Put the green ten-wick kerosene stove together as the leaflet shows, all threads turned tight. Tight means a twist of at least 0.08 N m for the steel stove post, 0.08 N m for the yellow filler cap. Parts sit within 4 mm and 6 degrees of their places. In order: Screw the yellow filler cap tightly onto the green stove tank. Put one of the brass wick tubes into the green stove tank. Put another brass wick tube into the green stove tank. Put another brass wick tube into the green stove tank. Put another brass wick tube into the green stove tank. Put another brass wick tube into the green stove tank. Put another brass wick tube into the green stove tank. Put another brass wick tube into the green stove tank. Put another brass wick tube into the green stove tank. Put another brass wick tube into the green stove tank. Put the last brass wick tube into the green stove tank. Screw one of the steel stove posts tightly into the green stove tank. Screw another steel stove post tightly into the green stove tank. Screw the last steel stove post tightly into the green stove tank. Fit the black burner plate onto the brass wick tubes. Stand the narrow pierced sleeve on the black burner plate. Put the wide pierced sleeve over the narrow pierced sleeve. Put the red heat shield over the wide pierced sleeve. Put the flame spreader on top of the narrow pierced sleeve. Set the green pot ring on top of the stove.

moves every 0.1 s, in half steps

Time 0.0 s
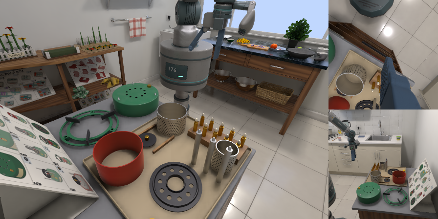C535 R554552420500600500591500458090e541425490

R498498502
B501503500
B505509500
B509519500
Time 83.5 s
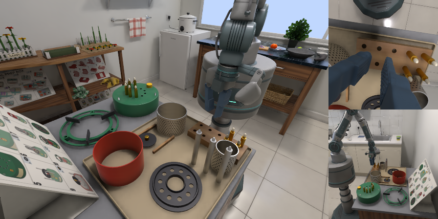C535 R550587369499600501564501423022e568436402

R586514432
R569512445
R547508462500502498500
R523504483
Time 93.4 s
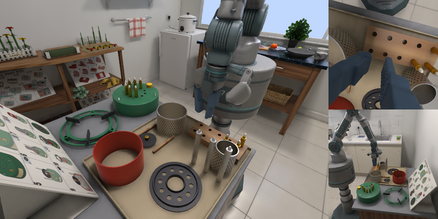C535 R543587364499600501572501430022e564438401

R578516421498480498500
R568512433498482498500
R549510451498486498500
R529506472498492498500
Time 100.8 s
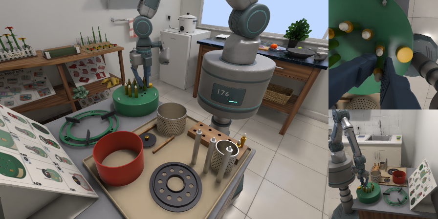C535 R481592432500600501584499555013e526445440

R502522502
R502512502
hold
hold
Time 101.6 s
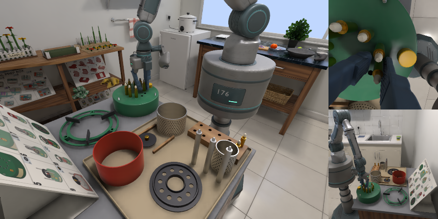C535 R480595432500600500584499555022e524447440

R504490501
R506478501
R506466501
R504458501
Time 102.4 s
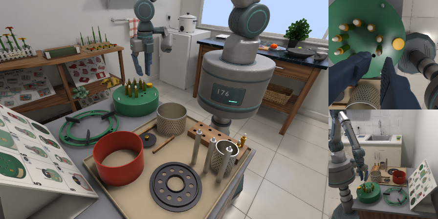C535 R484575430500600500585500553022e538436442

R576478434500512500500
R587502425500514498500
R589512425498514498500
R589516425498514498500
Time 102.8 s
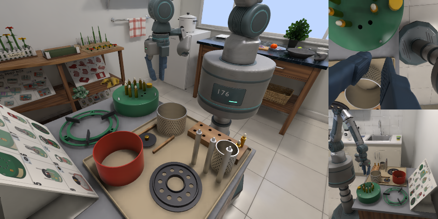C535 R499576416500600501589500545022e547431435

R589516425498514500500
R589516425498516498500
R591516425498516498500
R589516425498514498500
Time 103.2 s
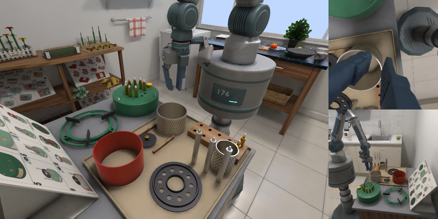C535 R519580399500600501594500534022e553431426

R591516425498514498500
R589516425498514498500
R591516425498514498500
R589516425498514498500
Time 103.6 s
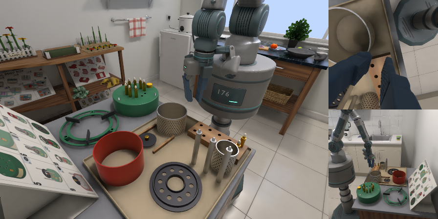C535 R537583383499600501597501525022e560432415

R589516425498514498500
R589516425498516498500
R589516425498516498500
R589516425498514498500
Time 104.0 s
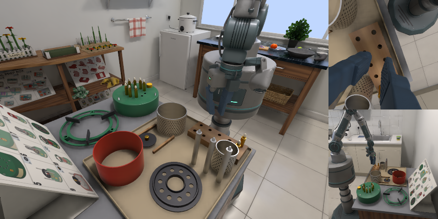C535 R555587368499600501599501514022e569434404

R589516425498514498500
R587516425498514498500
R577514436497512496500
R556510452499510496500
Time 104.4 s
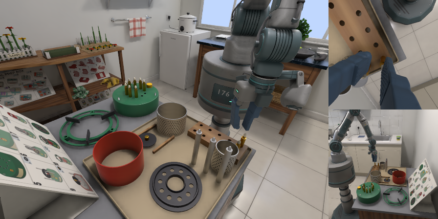C535 R571590354499600500600501505022e579439394

R533506473
R514502489
hold
hold
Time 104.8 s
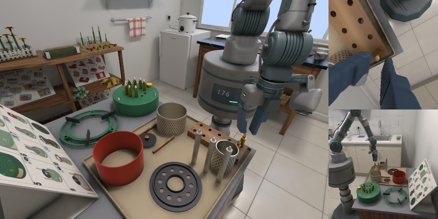C535 R574590351500600501600500504022e581440391

R498498502498500500500
hold
hold
R500498502
hold
hold
R498498502
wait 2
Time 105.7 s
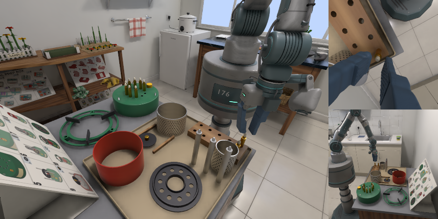C535 R574590351500600500600500504022e581440392

hold
R498508502
R499522504
R499540504
R501550504
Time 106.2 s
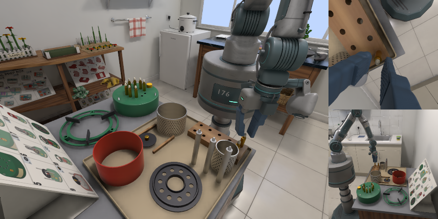C535 R574595351500600500600500504022e580443388

R500548502
R498538502
R495524503
R493512504
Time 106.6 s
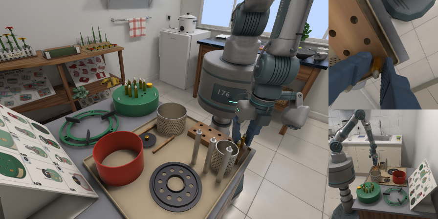C535 R573604351500600500600500504022e579449381

R496504503
R498500502
hold
R498498500500500500486
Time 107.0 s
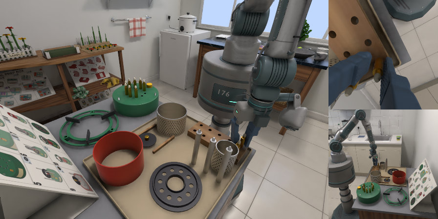C535 R573605351500600500600500504022e578450381

hold
R500498502
hold
R500494502
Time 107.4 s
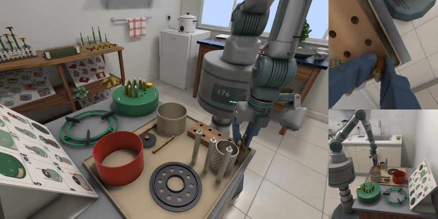C535 R573605351500600500600500504013e578450381

R500478502
R500456502
R500424502
R495402507
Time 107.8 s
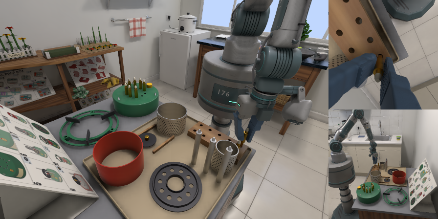C535 R573599351500600500600500504013e580444387

R474402522
R451420540
R428450559
R414476570
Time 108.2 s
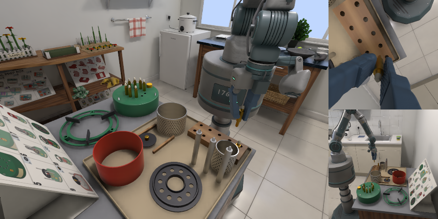C535 R564580358500600499600500504013e577433403

R409492575
R409496575
R409496575
R409496577
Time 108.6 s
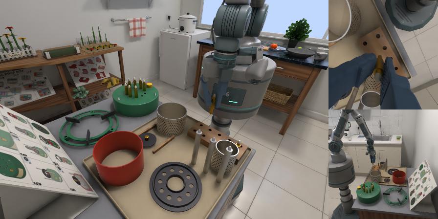C535 R548579371501600499600499504013e568431412

R409498577
R409498575
R409498575
R409498575
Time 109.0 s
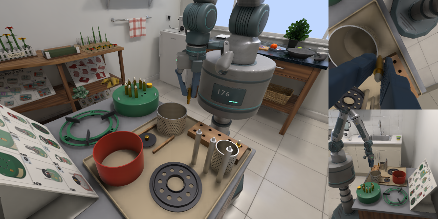C535 R527579388501600499600499504013e558430420

R409498575
R411498575
R411498575
R411498575
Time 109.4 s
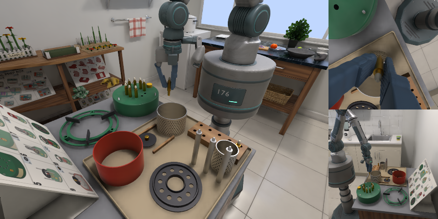C535 R508578404501600499600499504013e549432428

R409498575
R411500575
R413508573
R421520565
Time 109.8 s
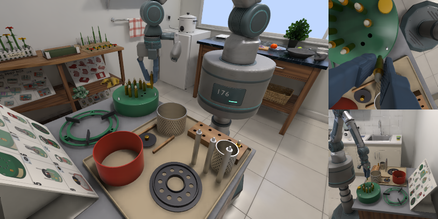C535 R492579417501600499600499504013e539436436

R447532543
R478538521
R497526505
hold
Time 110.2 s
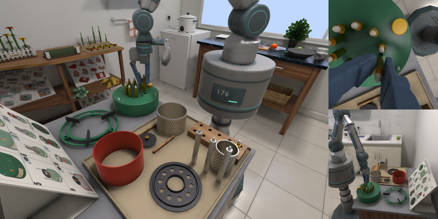C535 R482586424500600500600500504013e531441437

hold
hold
R500498502
hold
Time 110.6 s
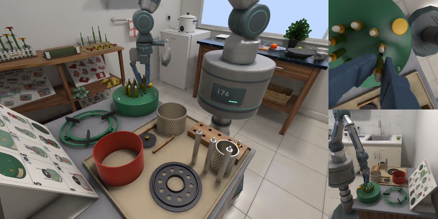C535 R482586424500600500600500504013e531441437

R502502502
R504510499
R504514499
R504514499
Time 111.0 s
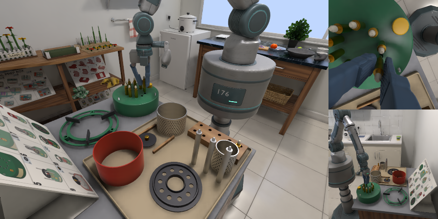C535 R482588424500600500600500504013e530442437

R502516502
R504520501
R502524502
R502524502
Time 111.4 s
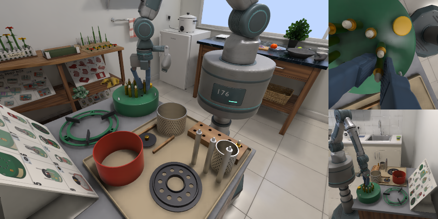C535 R482592424500600500600500504013e527445436

R502518502
hold
hold
R502500500500500500510
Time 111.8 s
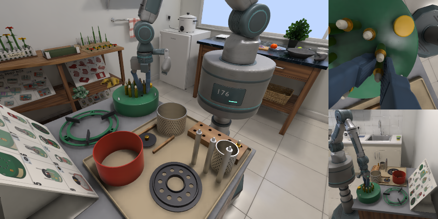C535 R482595424500600500600500504013e525446436

R502500500500500500508
hold
hold
R502496502
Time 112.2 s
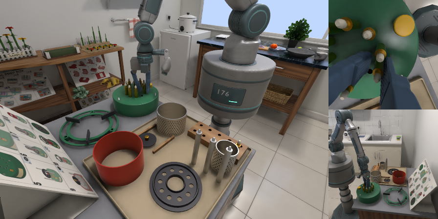C535 R482595424500600500600500504022e525447435

R502486502
R504474501
R504462501
R504454501
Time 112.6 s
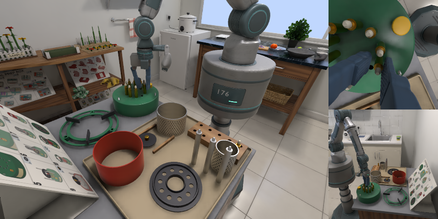C535 R482590424500600500600500504022e528444436

R502430500
R507410495500502500500
R533422471500508500500
R560454445500514500500
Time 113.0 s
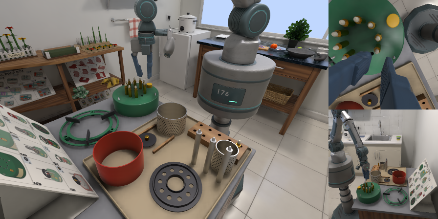C535 R485576422500600500600500501022e539435438

R575488428500516500500
R579506425500518498500
R581516425500518498500
R581516425500518498500
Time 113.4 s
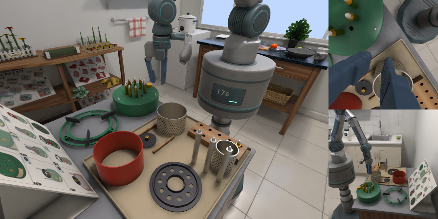C535 R502576405500600501599500487022e547432430

R582516422498518500500
R582516422498518500500
R583516424498518498500
R581516425498518498500
